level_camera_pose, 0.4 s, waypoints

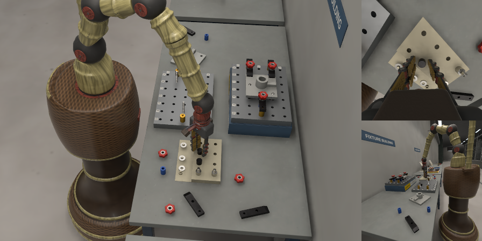R 76 1379 1080, -1 100 1, 65 1 -76, 37. Base. Camera 1427, 0 74 67, 100 0 0
R519845520499600501565501424037 B500500500

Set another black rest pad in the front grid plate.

R519845520500600501565501424013
